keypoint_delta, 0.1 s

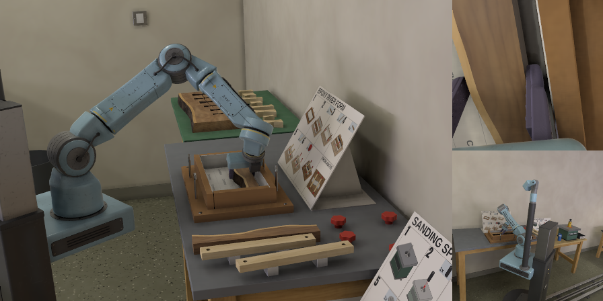R 46 647 1763, -9 84 54, 99 0 16, 56. Base. Camera 693, -1 31 95, 100 5 0

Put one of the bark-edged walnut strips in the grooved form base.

R500498500490500498510500502 B500500500
